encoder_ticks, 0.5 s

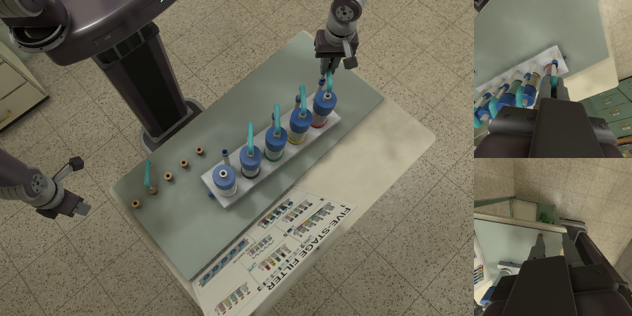R joints 43 38 45 90 0 7 25, 302 -414 1033, 0 0 -100, -93 -36 0, 36. L joints 18 49 23 83 6 23 114, 476 314 1074, 4 -3 -100, 68 74 1, 13. Torso joints 986. Base. Camera 716 -197 1854, -27 19 -95, 67 74 -4
2538,2475,2562,3072,2053,2126,2336,36,2254,2606,2309,2998,2118,2307,3343,13,986,0,0,2048

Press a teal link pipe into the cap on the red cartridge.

2492,2477,2580,3084,2043,2096,2346,36,2251,2620,2304,2985,2095,2310,3366,0,986,0,0,2048
